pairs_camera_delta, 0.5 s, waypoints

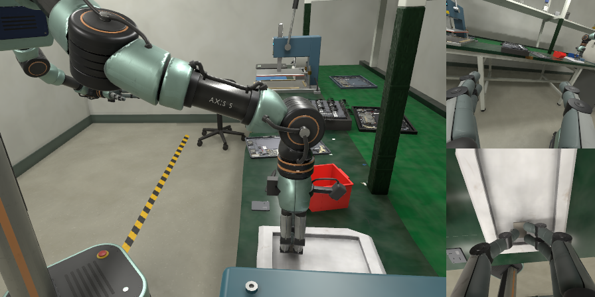R 126 173 593, 4 91 41, -17 41 -90, 6, tips 0 -11 145, 12 12 146, -12 13 146. L -413 -237 1454, 93 20 -30, -34 27 -90, 126, tips 0 75 145, 12 -74 147, -12 -74 147. Camera 1191, -4 -91 -41

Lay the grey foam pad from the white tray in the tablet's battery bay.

R: position x=+17 y=-65 z=+24 rotation rx=-0.3 ry=+0.5 rz=-4.8 grip=-6 thumb thumb_x=+0 thumb_y=+5 thumb_z=-2 index index_x=+0 index_y=-4 index_z=-1 middle middle_x=+0 middle_y=-4 middle_z=-1 | L: position x=+0 y=+0 z=+0 rotation rx=+0.0 ry=+0.0 rz=-0.1
